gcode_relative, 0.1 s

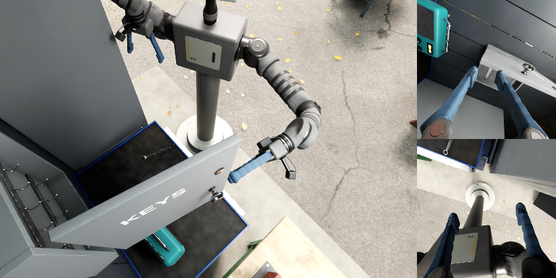R 315 -171 346, 0 0 -100, 0 -100 0, 124. L 702 320 419, 79 -61 -8, 22 16 96, 40. Camera 932 301 1093, -42 -12 -90, -35 94 4

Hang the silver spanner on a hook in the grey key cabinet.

T2 G91 G1 X-10.0 Y-16.5 Z-20.0 A-0.5 B5.4 C1.3 S36.3
